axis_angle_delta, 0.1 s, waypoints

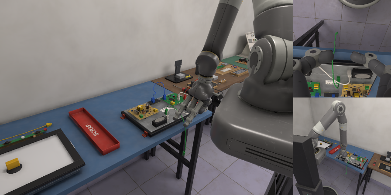R 300 -261 929, 4 0 -100, 31 95 2, 31, tips 0 -28 158, 30 125 157, 0 26 160, -30 125 157. Base. Camera 94 578 1447, 44 -77 -46, -86 -51 3

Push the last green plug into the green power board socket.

position: -0.2 0.2 -4.1; rotation: -0.33 -0.78 0.53 0.6; gripper: 3.1; thumb: 0.0 0.0 0.0; index: 0.0 0.0 0.0; middle: 0.0 0.0 0.0; ring: 0.0 0.0 0.0
base: -0.1 0.0 0.0
